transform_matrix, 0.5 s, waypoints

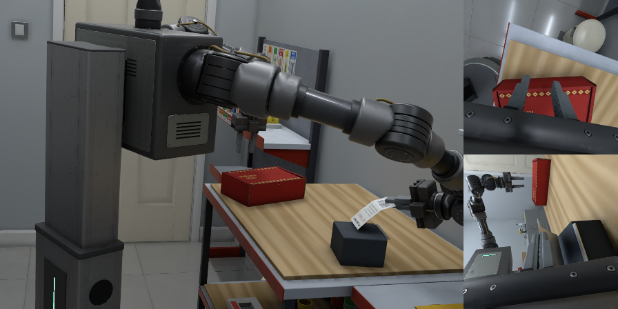R 524 -423 162, 0 97 -23, 26 -22 -94, 0. L 621 207 148, 5 13 -99, 92 -39 0, 36. Base. Camera -795 -1184 599, 68 70 -23, 73 -68 8
right matrix: 0.966 0.260 0.000 0.524 0.059 -0.220 0.974 -0.423 0.253 -0.940 -0.228 0.162; gripper: 0.000
left matrix: 0.385 0.922 0.053 0.621 0.912 -0.388 0.134 0.207 0.144 -0.003 -0.990 0.148; gripper: 0.036
base: 0.000 0.000 0.000

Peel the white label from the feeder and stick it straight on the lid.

right matrix: 0.941 0.188 0.280 0.554 -0.217 -0.299 0.929 -0.282 0.258 -0.936 -0.241 0.178
left matrix: 0.385 0.921 0.054 0.621 0.912 -0.388 0.134 0.208 0.144 -0.002 -0.990 0.148
